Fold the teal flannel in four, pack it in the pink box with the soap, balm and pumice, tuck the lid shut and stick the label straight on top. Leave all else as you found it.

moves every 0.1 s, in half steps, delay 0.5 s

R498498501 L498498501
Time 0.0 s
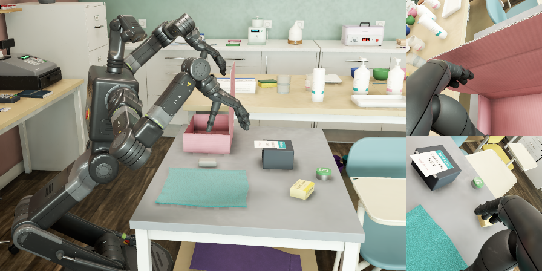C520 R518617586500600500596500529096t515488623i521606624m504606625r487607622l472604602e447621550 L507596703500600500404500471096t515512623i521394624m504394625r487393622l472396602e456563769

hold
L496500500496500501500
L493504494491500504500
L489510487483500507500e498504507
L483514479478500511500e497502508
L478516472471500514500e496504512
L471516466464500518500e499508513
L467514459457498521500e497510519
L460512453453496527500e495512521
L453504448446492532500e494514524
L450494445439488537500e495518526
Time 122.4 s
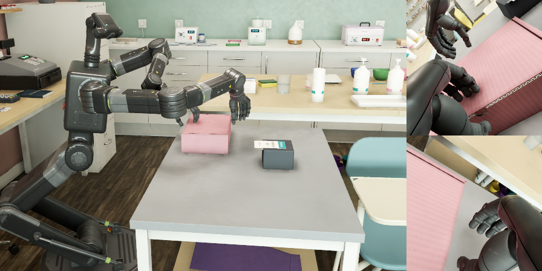C520 R535644702500600500531500595045t516516624i521577626m504576625r488577622l473579609e472606628 L483649703527596497404527510045t515483625i522424625m504422625r487423621l472420610e448585783

R499474475509512490500t500510500l500490500 L499438503e483464507
R498470456515520483500t500505500i500494500m500495500r500495500l500496500 L498420501e480454508
R496480446519524477500t500504500i500496500m500495500r500495500l500496500e454508411 L496442500m500498500
R494504442521526477500i500499500m500499500r500496500 Lm500497500
R498508441522526474500t501512498i500495499m500497499r500497500 Lm500497500
R498512441522528474500t499500500i500499500m500499500l500499500
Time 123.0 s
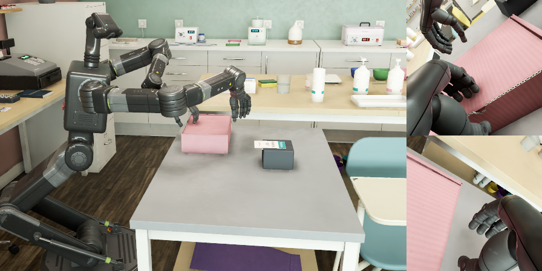C520 R535642701502600502533498594035t515522624i521571625m504573625r488573622l473574609e471606625 L483646703526597497404526510043t515483625i521423625m504426625r487423621l472420610e447583783

R498508441522528474500t500507498i500495499m500497499
R496508441521526477500t499496501i500501501m500499501
R496510441521526477500
R498512441520528475500t500496501
R499512442522528474500
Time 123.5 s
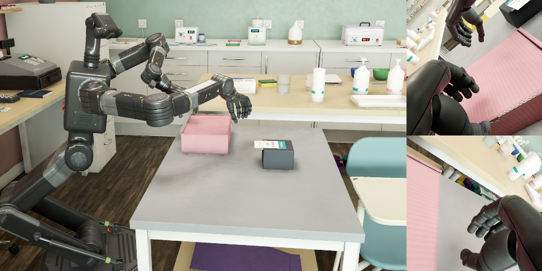C520 R536641687524596516550474583022t516530624i521566625m504568625r488568622l473570609e459609605 L483639703526597497404526510044t515483625i521423625m504424625r487423621l472420610e445578784

R498510445521526477500
R496510448519524477500
R496508452517524478500
R499510453517524478500
R499508453519524477500
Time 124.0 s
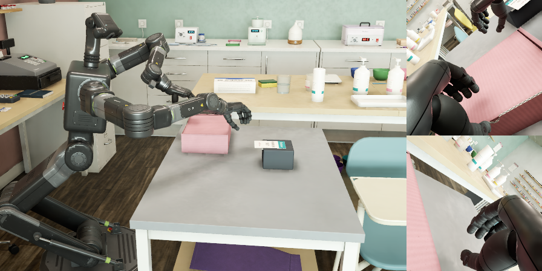C520 R536643674545586523558452566025t515527624i521567626m504567626r488567622l473570609e447613593 L483639703526597497404526510045t515483625i521423625m504423625r487423621l472420610e445578784

R500510452520524479500
R498510451520524479500e458568497
R500510451519524477500e458578504
R498510447518526476500
R499512444520528475500
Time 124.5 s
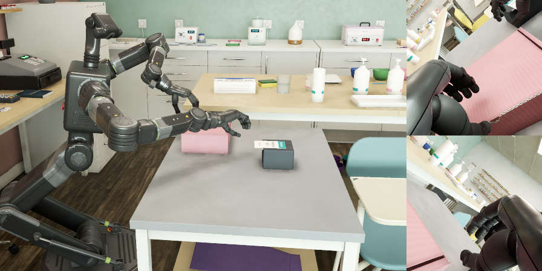C520 R537646661567571524558431542025t515527624i521567626m504567626r488567622l473570609e433624586 L483639703526597497404526510045t515483625i521423625m504423625r487423621l472420610e445578784

R499512444522528474500
R500510452517524478500
R500504472508514488500
R499498492
hold
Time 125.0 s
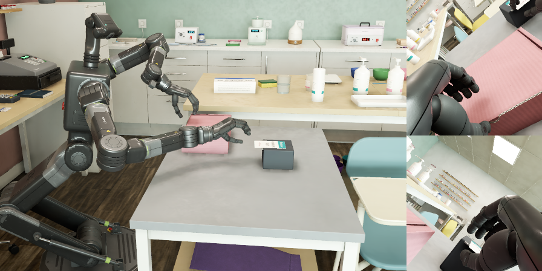C520 R538648648583553519550415518025t515527624i521567626m504567626r488567622l473570609e423643587 L483639703526597497404526510045t515483625i521423625m504423625r487423621l472420610e445578784

hold
hold
hold
R496494501 L497496499
hold
hold
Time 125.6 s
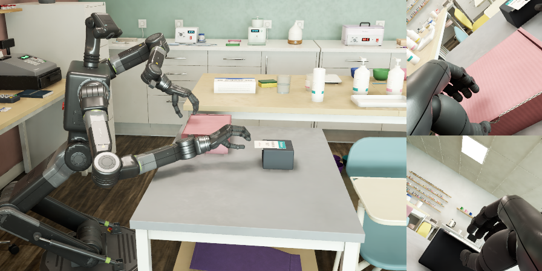C520 R538649641589544514543410507025t515527624i521567626m504567626r488567622l473570609e418656593 L483639703526597497404526510045t515483625i521423625m504423625r487423621l472420610e445578784

hold
R515500500
R532502500
R542502498
R540500497
R538498498
R534496499 L496498501
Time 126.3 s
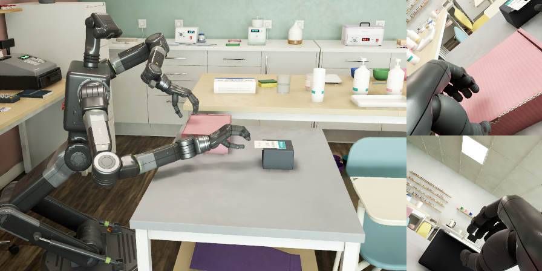C520 R539649641589544514543410507025t515527624i521567626m504567626r488567622l473570609e418656593 L483639703526597497404526510045t515483625i521423625m504423625r487423621l472420610e445578784

R520496501e519498510
R506496500
R498496501
hold
hold
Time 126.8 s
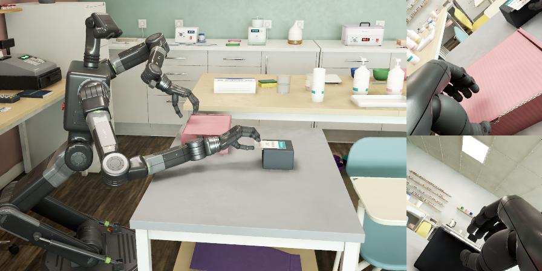C520 R549650641589544514543410507025t515527624i521567626m504567626r488567622l473570609e426659598 L483639703526597497404526510045t515483625i521423625m504423625r487423621l472420610e445578784

Rt500505500i500493499m500494499r500495500l500495500 Lt500493500i500506500m500506500r500505500l500504500
Lt500488500i500511500m500511500r500511500l500510500
Rt500505500i500494500m500494500r500495500l500495500 Lt500487500i500512500m500512500r500512500l500511500
Rt500504500i500496500m500495500r500495500l500494500 Lt500497499i500502500m500501500r500507500
Rt500504500i500496500m500495500r500495500l500494500 Lt501489497i500506499m500503499r500506500l501507500
Rt500504500i500495500m500495500r500495500l500494500 Lt500496500i500505500m500505500r500503500l501504500
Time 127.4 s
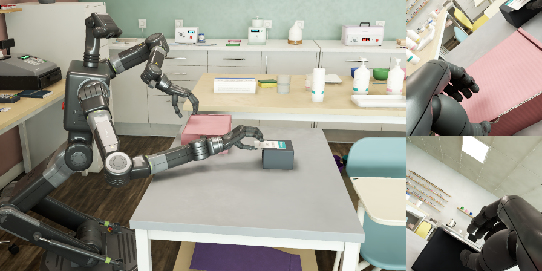C520 R550650640589544514543410507025t515527624i521566626m504567626r488567622l473570609e426658598 L483639703526597497404526510044t515483625i521423625m504424625r487423621l472420610e445578784

Rt500504500i500495500m500495500r500495500l500494500 Lt500494499i500505499m500503500r500503500l500503500
Rt500504500i500495500m500495500r500495500l500494500 Lt499503501i500501500
Rt500505500i500496500m500496500r500495500 Lt500499500i500501500m500501500
Rt500503500i500498500m500497500 Lt501492498i500505499m500504499
Rt500509497i500495498m500498499r500494500l500496500 Lt500499500i501500500m500501500
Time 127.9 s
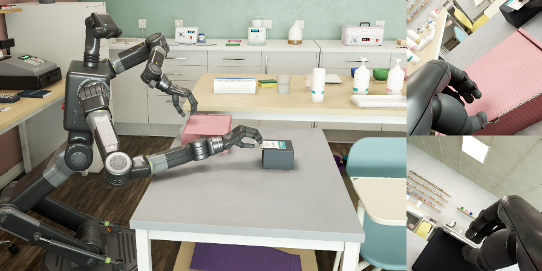C520 R550650641589544514543410507006t515535624i521556625m504556625r488558622l473559610e426658598 L483639703526597497404526510014t516466623i521437625m504436625r487437621l473435610e445578784

Rt502518492i499490495m501495497 Lt500503501m500501500
Rt503524488i499486493m501493495r501496498 Li500498501
Rr501494497
Rt502523490i498486494m500493496r501495497l500499500
R494498502m500493497r501496498
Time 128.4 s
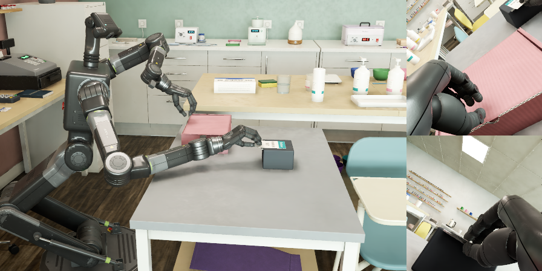C520 R550650640589544514543410507000t515538625i521553626m504552626r488551622l473553610e426658598 L483639703526597497404526510006t516462623i521442625m504439625r487439621l472436610e445578784

R493496503
R488492503
R484488502
R478484504
R465474505
